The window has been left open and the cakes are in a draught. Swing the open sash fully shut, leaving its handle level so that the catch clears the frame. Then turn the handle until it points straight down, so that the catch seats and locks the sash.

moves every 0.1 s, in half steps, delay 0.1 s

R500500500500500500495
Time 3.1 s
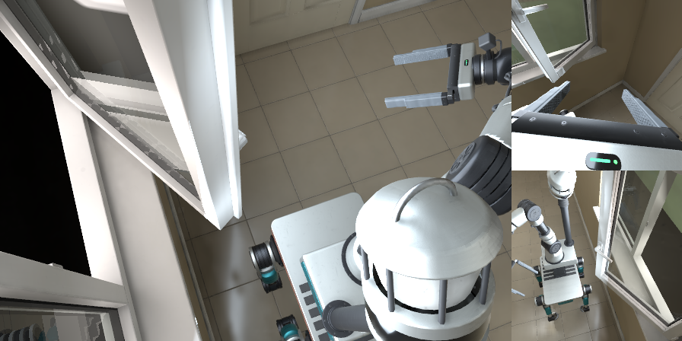C570 R582708381417553517529516594128e592646300

R491498498504496501500
R479494496511492504490
R457486490522484508500
R438480486531478512493
R417474480542470516500
R401470475551466519494
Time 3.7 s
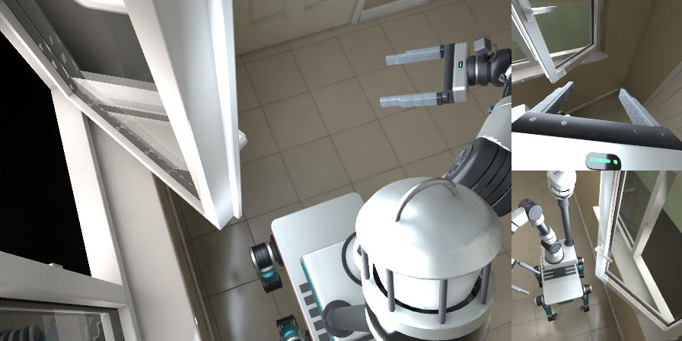C570 R576706379414548516522507597112e590646299

R390466471557462521500
R386464469559462521495
R386464467560462523500
R388464467562462523495
R387464463562464525500
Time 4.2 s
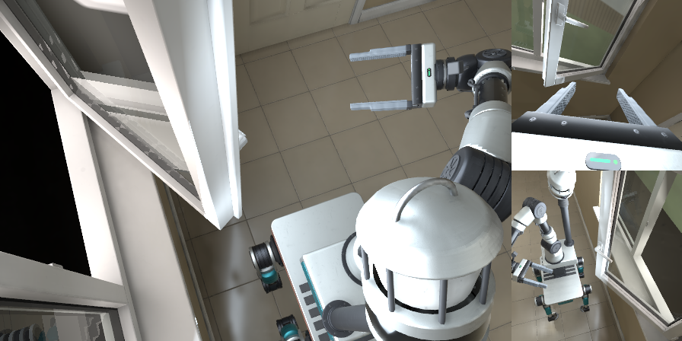C570 R554699374405530507497468595101e585645295

R389466463562464525495
R386466459562466525500
R388466459562468525494
R388466457564470524500
R387468455564470524495
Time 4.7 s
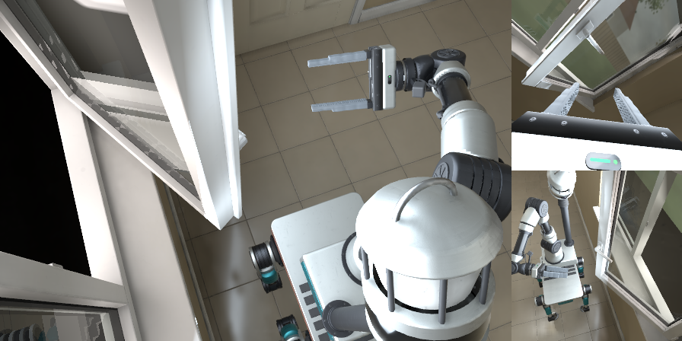C570 R530692366401513491484428567085e582645294

R387468455564470526500
R389470455562472526495
R395472455560476527500
R406474459554480524494
R424478466545484520500
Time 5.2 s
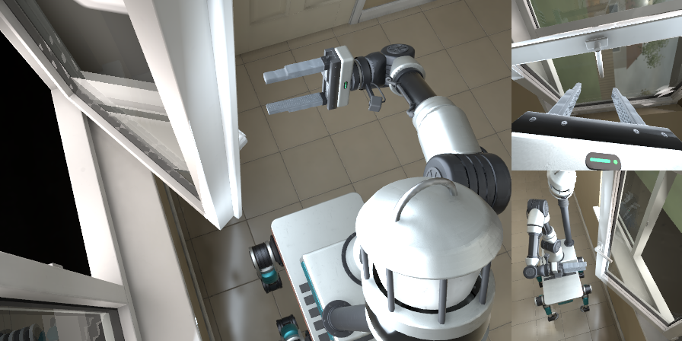C570 R506685356404503474490403524075e580645296

R444484476531488514500
R466490484520494510500
hold
hold
hold
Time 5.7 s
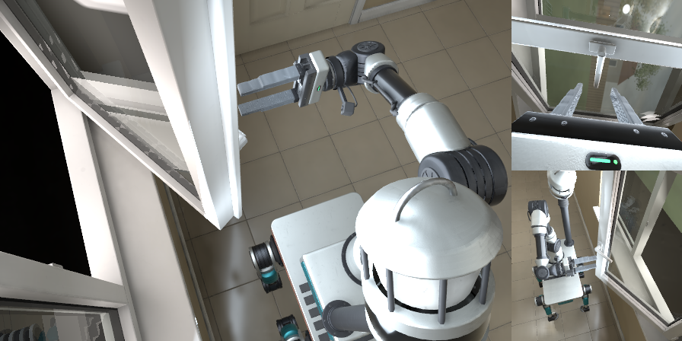C570 R494682351406500466500400500069e580645297

hold
R476500492
R452500483500500500491
R423500470
R412500466500500498489
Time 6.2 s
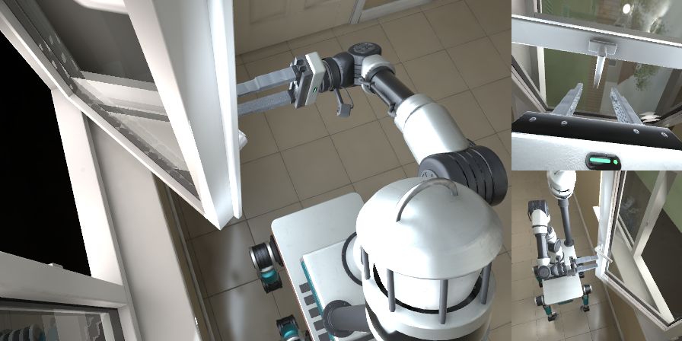C570 R491682350406500466500400500060e579645297

R419500469
R432500475500500500490
R452500483
R467500488
hold
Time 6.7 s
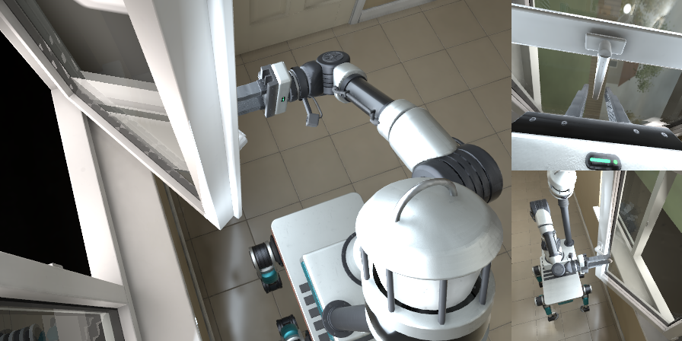C570 R475682344406500466500400500039e577645297

hold
hold
R500500500500500500460
hold
hold
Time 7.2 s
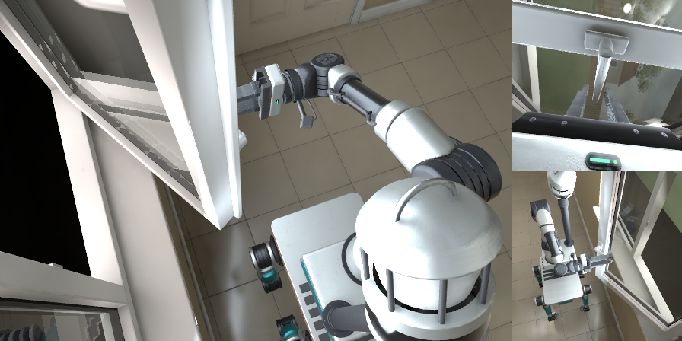C570 R473682343406500466500400500029e577645297

hold
hold
hold
R491500487
R480500473
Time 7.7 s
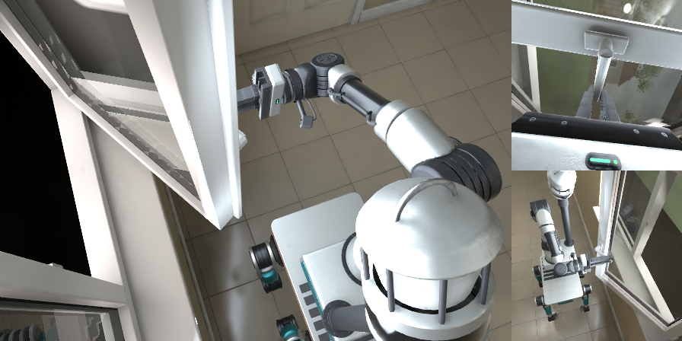C570 R473682343406500466500400500016e577645297

R462500452500498500500
R446500431
R429500416
R417500408500492500500
R408500406
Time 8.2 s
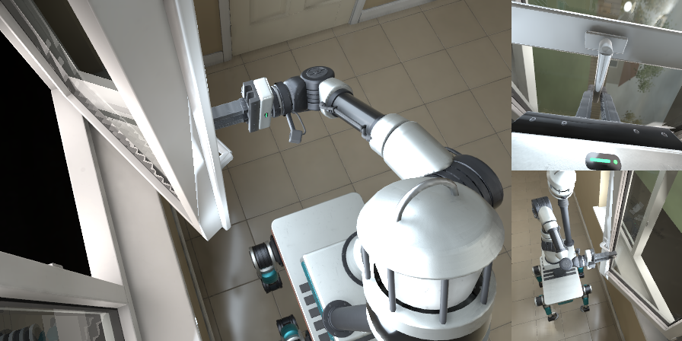C570 R466682334406500467500400500017e576645291

R405500409500492500500
R404500415500494500500
R403500419500494500500
R399500424500494500500
R398500428500492500500e479510578
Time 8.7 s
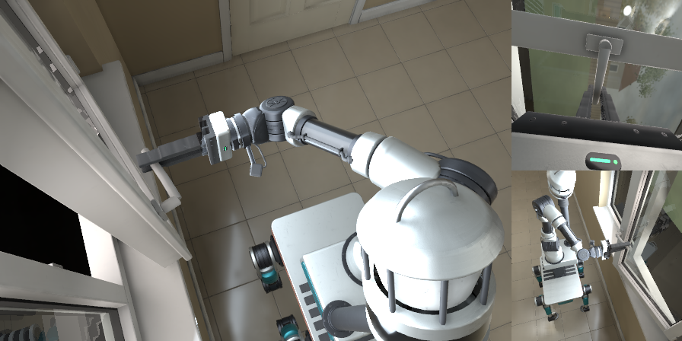C570 R445682314407500464500400500017e574645291

R405500439e474514587
R417500449e471516583
R436500464500498500500
R450500473500502500500
R462500481500504500500
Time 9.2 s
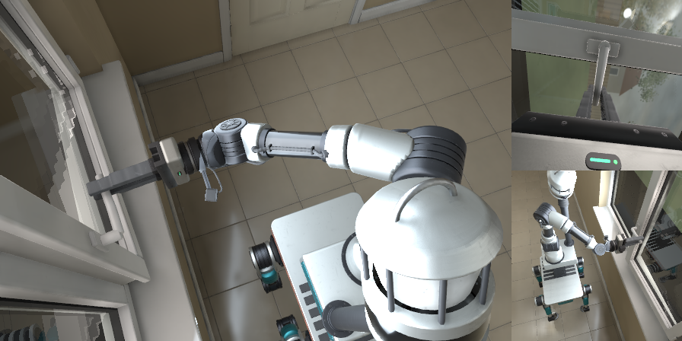C570 R425682301407500462500400500017e569647305

R471500487
R480500490500502500500
R484500493
R487500494500500500500
R487500494500500500500
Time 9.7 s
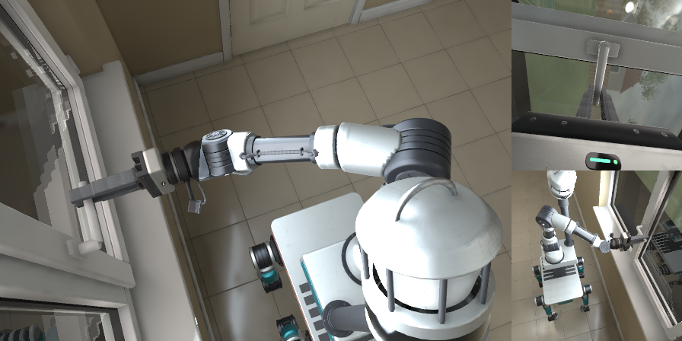C570 R419682298406500466500400500016e566648308

R491500496500500500500
hold
hold
hold
R493510497489500496500
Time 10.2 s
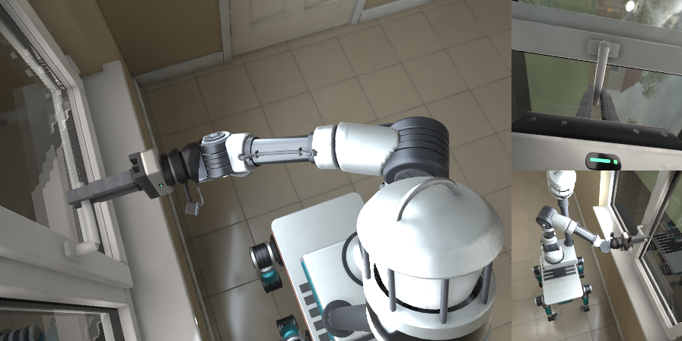C570 R418682298406500466500400500016e565649309

R495520497478500492500
R495532495463500487500
R496546493451500481500
R498558490447500478500
R499560486444500476500
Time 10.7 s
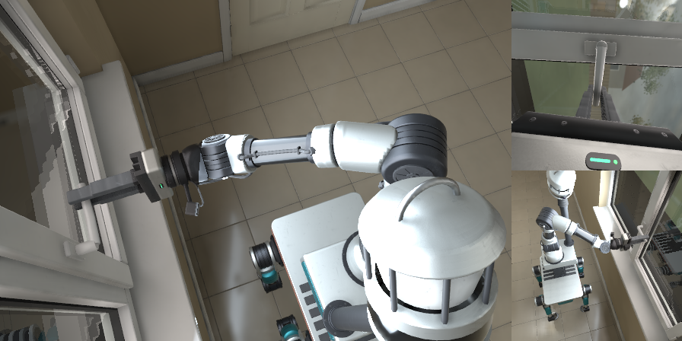C570 R418684298406498467497401513017e564649311

R500558482446498476500
R502558477446498476500
R503556473446498476500e494512530
R504554471446498476500
R506552466446498476500
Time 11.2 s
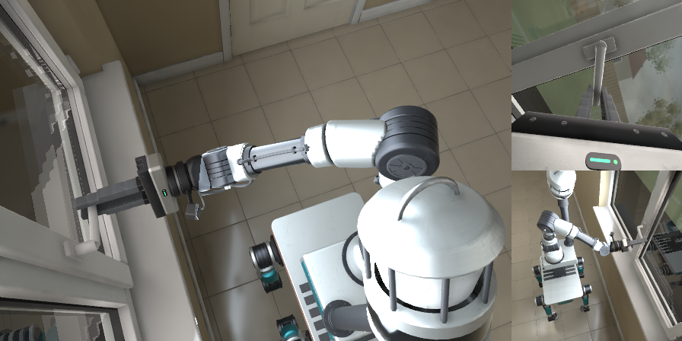C570 R419692296405498467486413547017e563651315

R507550462446496476500
R508546460446496476500
R510544455446496476500
R511540453446496476500
R512538449446494476500
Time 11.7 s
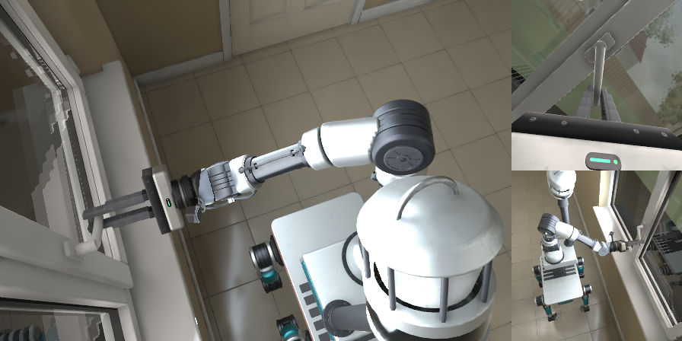C570 R420699291405498468477436573018e562653318

R512534447447494478500e493512526
R514530444445494478500e493512526
R513526442445494478500e493512526
R515522440445494478500e494512524
R515516440445494480500
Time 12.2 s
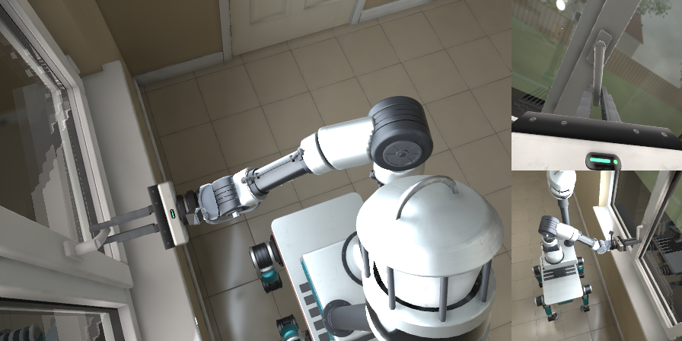C570 R423703285405499469471468590018e561654320

R514512438447494480500
R514508438448494482500
R515504440452494483500
R514502444457494486500
R510498449465492489500e494506511
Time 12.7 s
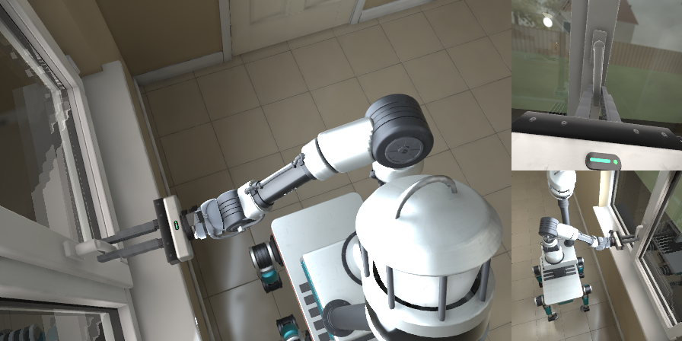C570 R426705278405500469470504595018e561654321

R508498458474492493500e493504507
R506498460483492495500e493504505
Re493504505
hold
hold
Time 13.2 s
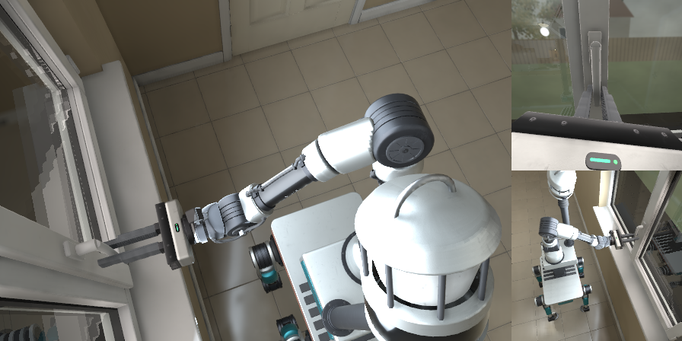C570 R426705276405500469470517594020e561654321

R504500479507492503524
R503500493520492508540
R509500502526494509540
R513500524522498508540
R531500524513500506540
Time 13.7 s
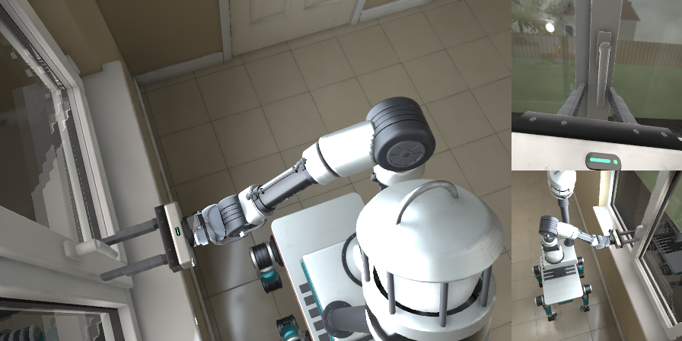C570 R427705274406500467467506594062e562654321

R550498517507500503540e546484485
R568500525500500502526e563482477
R577500530500500500500e573482476
R572502525e567486479
R556502517e555494491
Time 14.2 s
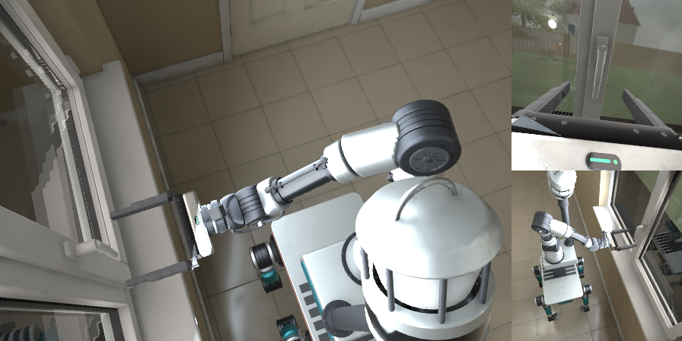C570 R437705280406500467467500594128e572650316

R535500511e533498500
Re517500503
hold
hold
hold
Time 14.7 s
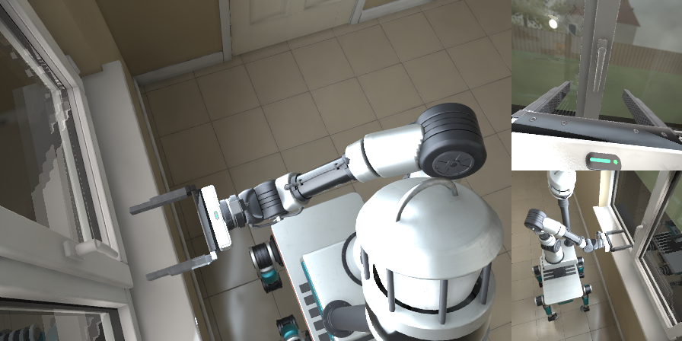C570 R445705282406500467467500594128e580649315

hold
hold
hold
hold
hold
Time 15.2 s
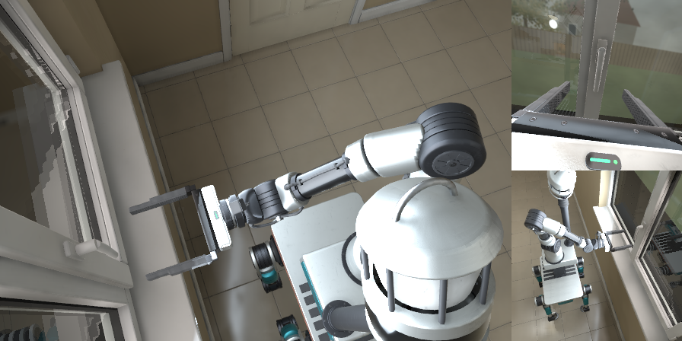C570 R445705282406500466466500594128e580649315

hold
hold
hold
hold
hold
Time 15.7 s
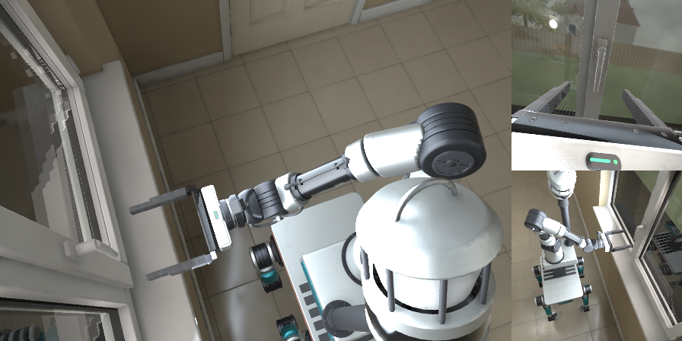C570 R445705282406500467467500594128e580649315

hold
hold
hold
hold
hold
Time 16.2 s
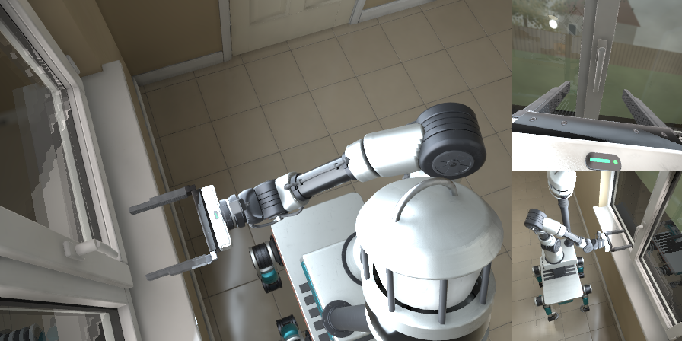C570 R445705282406500467467500594128e580649315

done
